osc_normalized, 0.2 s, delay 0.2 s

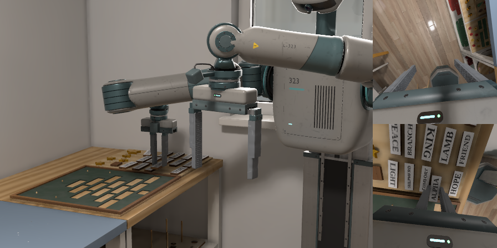R 76 -642 44, 0 0 -100, -26 97 1, 29. L 709 92 272, 0 0 -100, 0 -100 0, 128. Camera 1659 751 572, -77 -61 -18, -62 78 0

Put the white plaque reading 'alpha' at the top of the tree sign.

[0.321, -0.121, 0.003, 0.000, 0.000, 0.000, 0.65, 0.000, -0.001, 0.000, 0.000, 0.000, 0.000, -1.00]
